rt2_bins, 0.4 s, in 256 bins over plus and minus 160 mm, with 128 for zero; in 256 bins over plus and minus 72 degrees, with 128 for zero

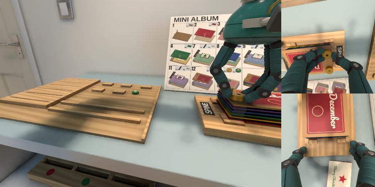R 554 -149 896, -7 37 -93, 97 25 3, 114, tips 0 -66 146, 12 65 147, -12 65 147. L 483 0 934, 3 0 -100, -9 100 -1, 15, tips 0 16 146, 12 -17 146, -12 -16 147. Base. Head 30 21. Camera 185 47 1020, 81 47 -36, 50 -87 0

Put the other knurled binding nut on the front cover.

0 128 128 128 128 128 128 28 128 128 128 128 128 128 128 128 128 129 127 128 130 127 44 254 128 128 128 128 128 128 128 128 128 128 128 128 128 128
